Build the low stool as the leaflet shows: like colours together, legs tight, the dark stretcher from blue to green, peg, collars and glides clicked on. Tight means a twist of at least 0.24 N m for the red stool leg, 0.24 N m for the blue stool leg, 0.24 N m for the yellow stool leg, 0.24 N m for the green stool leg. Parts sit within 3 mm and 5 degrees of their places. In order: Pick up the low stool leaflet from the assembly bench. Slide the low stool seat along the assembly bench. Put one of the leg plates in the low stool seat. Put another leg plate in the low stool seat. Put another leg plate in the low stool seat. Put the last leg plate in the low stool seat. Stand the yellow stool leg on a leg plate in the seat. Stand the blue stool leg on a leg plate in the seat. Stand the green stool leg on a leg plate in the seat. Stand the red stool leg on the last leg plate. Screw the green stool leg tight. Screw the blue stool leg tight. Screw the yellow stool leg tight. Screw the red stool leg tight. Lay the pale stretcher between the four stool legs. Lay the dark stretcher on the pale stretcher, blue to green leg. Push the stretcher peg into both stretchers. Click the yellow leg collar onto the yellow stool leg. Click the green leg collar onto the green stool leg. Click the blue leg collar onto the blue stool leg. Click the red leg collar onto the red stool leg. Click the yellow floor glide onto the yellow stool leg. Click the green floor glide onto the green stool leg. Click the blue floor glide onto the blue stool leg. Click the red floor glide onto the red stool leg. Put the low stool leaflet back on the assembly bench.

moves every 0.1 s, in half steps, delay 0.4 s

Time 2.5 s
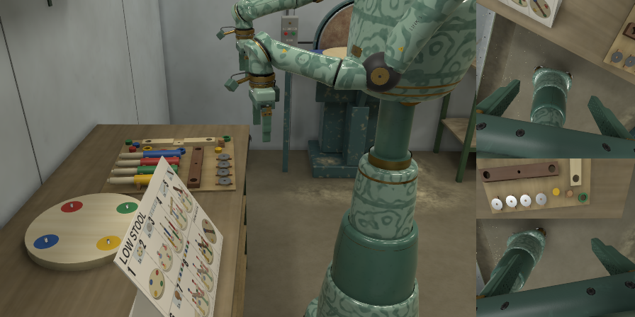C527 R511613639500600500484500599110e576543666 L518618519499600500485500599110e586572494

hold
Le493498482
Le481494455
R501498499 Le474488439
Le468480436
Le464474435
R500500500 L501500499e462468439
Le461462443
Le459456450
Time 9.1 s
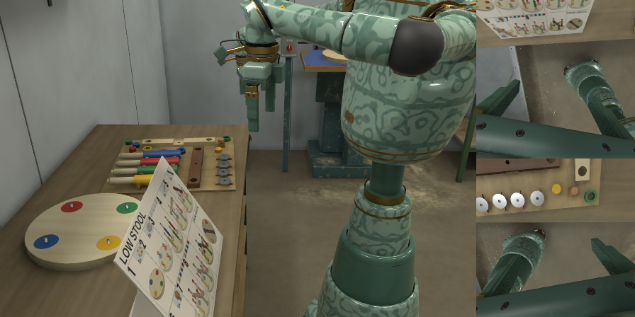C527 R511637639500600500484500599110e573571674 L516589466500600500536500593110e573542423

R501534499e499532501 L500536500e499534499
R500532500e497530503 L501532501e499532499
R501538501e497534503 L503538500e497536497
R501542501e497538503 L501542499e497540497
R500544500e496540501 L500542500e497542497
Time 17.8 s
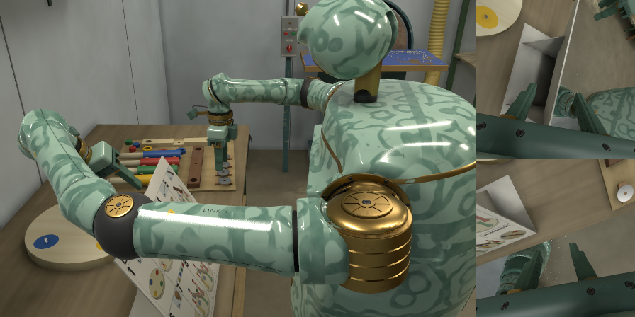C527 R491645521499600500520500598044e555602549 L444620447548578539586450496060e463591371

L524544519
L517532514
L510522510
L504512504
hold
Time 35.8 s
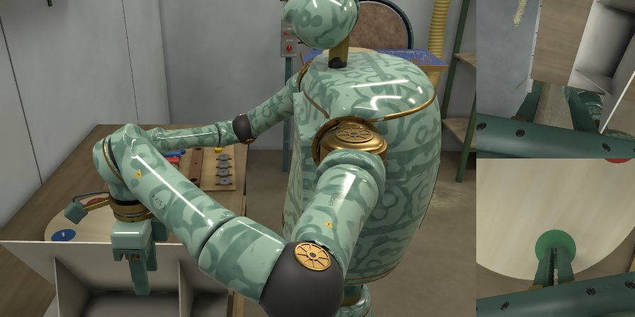C527 R435686530484598492456500590008e510636566 L465622382500600500507500600044e519585337

R582500481500498497500
R585500481
R582500481
R578498482
R571498484
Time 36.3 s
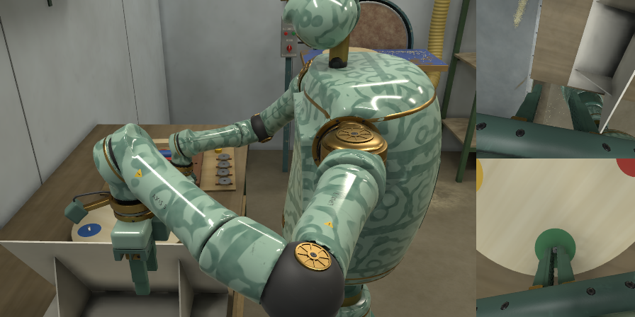C527 R457686526483598493456499590008e523639575 L465622382500600500507500600044e519585337

R560498486
R543498489
R533498490e516506502
R524498493
R513498496
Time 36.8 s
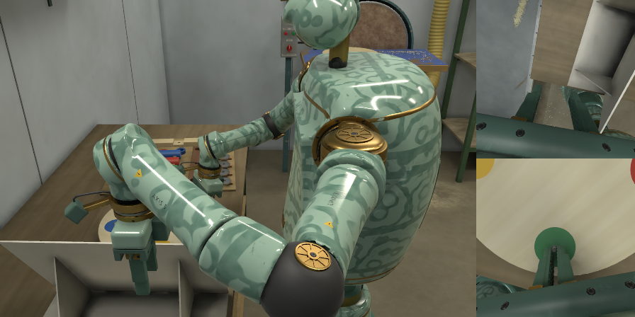C527 R477686521484598493456500590008e533639581 L465622382500600500507500600044e519585337

hold
hold
R503498500499500499517
hold
hold
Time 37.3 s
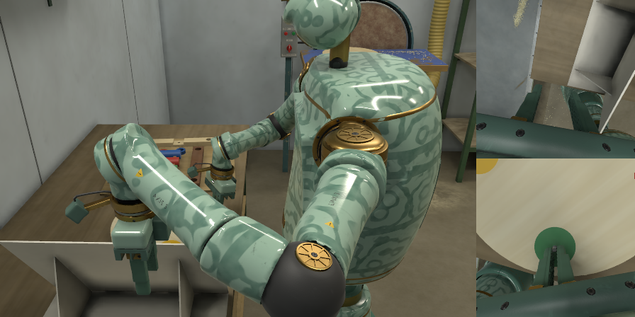C527 R485686519484598492456500590008e536640581 L466622382500600500507500600044e519585337

hold
R497492500
R500478500
R500462500
R500452500
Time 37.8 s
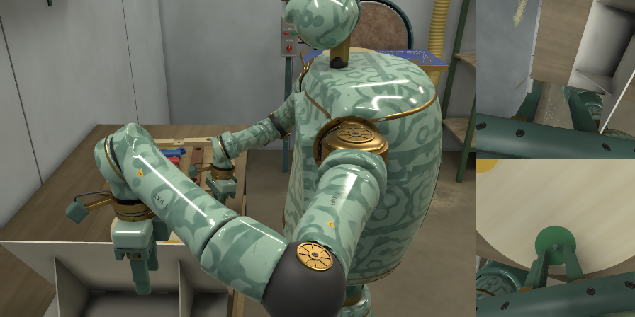C527 R485686519485598492456501590025e537640582 L466622382500600500507500600044e519585337

R501454513
R501464533501498499500
R504476561503498497500
R505490593501500496500e550450554
R506498615501500496533e566440559
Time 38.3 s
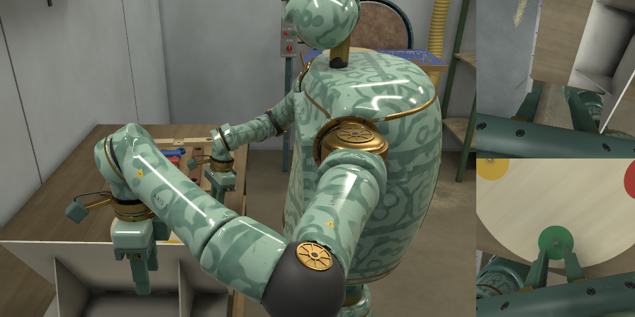C527 R485678519484598492456501590025e533637583 L466622382500600500507500600044e519585337

R507504625503498494500
R506506626503498494500
R506506629503498494500
R506504629504498496500
R506504629504498496500
